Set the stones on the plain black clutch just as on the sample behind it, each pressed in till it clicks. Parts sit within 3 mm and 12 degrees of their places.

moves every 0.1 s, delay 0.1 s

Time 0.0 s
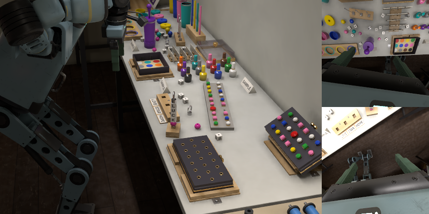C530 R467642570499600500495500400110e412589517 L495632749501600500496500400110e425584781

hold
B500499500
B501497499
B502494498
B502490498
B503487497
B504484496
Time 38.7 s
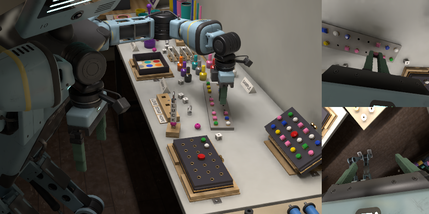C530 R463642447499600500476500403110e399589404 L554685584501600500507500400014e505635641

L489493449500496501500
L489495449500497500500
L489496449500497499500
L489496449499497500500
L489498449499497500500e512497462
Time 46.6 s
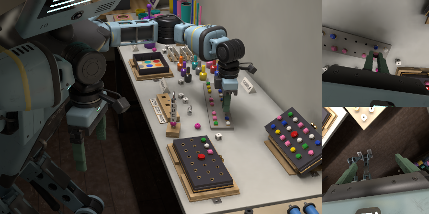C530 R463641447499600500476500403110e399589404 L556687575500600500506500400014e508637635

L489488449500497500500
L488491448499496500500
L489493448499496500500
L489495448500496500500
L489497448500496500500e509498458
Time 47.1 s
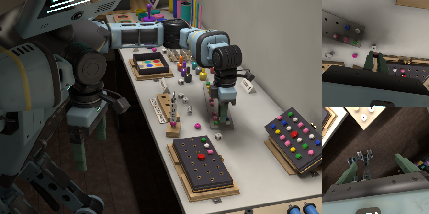C530 R463642447499600500476500403110e399589405 L549682547500600500513500401014e515635616

L489499448500496500500e507496457
L489501448499496500500e505498455
L488503449499497500500e502500456
L489503452499497500500
L491505459500496500500
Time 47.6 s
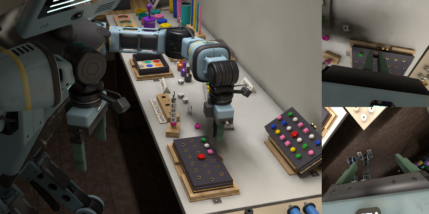C530 R463641447499600500476500403110e399589405 L543683520500600500520500402014e516634592

L494505471
L496504482500498499500
L498502492
hold
hold
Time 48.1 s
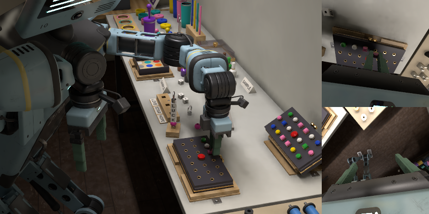C530 R463642447499600500476500403110e399589404 L541684511501600500523500403014e515635583

L500507500
L499513499
L499513499
L500510500
L500510501
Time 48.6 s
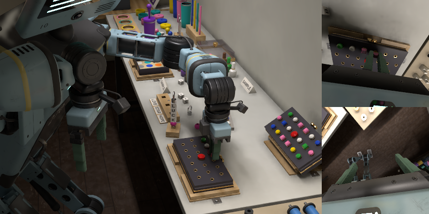C530 R463642447499600501476500403110e399589404 L540689510501600500523500403014e515638583

L500510501
L500510500
L500512500
L500513500
hold
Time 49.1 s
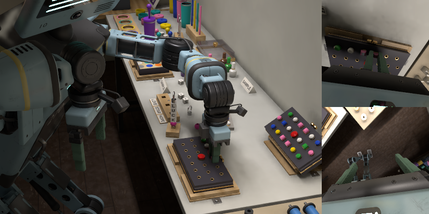C530 R463641447500600500476500403110e399589404 L540691511501600500523500403014e515639583

hold
L500507500
L500502500
L500500500
L500500500500499500510
hold
L500500500500500500500
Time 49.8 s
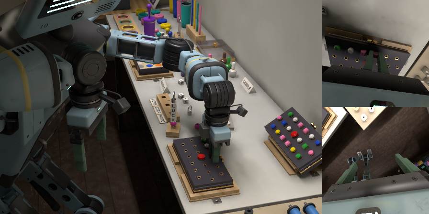C530 R463642447499600501476500403110e399589404 L540691511500600500524500403024e515639583

hold
L500499500
L500495500e501494499
L500489500e501491500
L501486504500501500500e501491505
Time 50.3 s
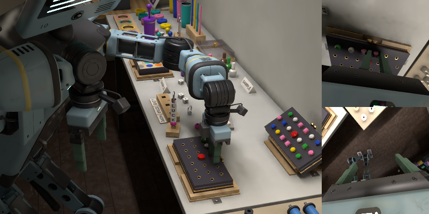C530 R463642447499600501476500403110e399589404 L540689511501600500524500403024e515637583

L503485509500502500500
L507486521500503500500
L510489533500504500500
L512492543500505501500
L514494547500505501500
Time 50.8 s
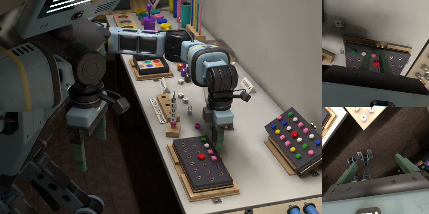C530 R463642447499600501476500403110e399589404 L544682524500600500517500402024e516635595

L515497549500504500500e498497543
L514500549500504500500e496497542
L514503549500504500500
L514506548500504500500
L514509548500504500500
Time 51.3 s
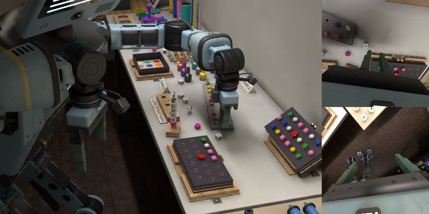C530 R463642447499600501476500403110e399589404 L553683550501600500510500400024e515635617

L513512546501505500500
L512515541501505500500
L510517534500504500500e492504521
L507515523500503500500
L504510514500502500500
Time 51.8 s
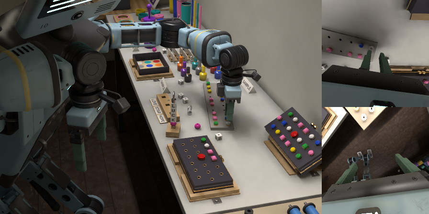C530 R463642447499600501476500403110e399589404 L559690570500600500502500400024e510638630

L502505505500502500500
hold
L500500500
hold
L499501500
L499507500
L499513500
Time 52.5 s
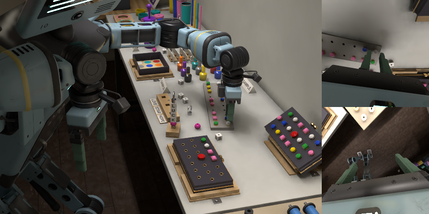C530 R463642447499600501476500403110e399589404 L559692571500600500500500400024e510639631

L499514500
L500512500
L500508500
L500505500
L500502500
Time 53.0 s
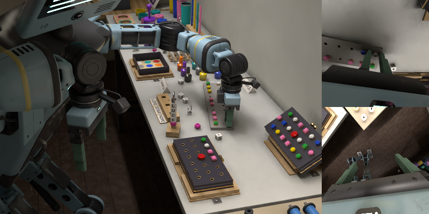C530 R463642447499600501476500403110e399589404 L559698571500600500500500400024e510641631

L500501500
L500500500500500500477
hold
hold
hold
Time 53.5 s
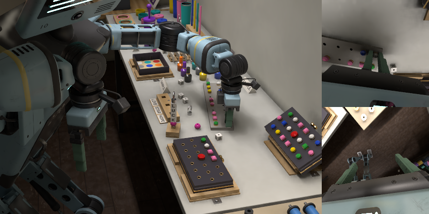C530 R463642447499600501476500403110e399589404 L559698571500600500500500400014e510641631

L500499500
L500494500
L500488499
L499483496500498500500
L498481490500497500500
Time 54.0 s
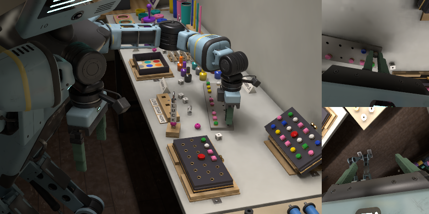C530 R463642447499600501476500403110e399589404 L559694570500600500501500400014e510640631

L496481478500497500500
L493482465500497500500e509490478
L490484455500496500500e511489470
L489485449500495500500
L488489447500495500500
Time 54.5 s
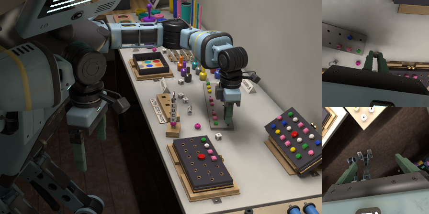C530 R463642447499600500476500403110e399589404 L554685551500600500508500400014e514635617

L488491447500496500500
L488494447500496500500
L489496446500496500500e503496453
L489499446500496500500e500497452
L488501447500496500500e497497452
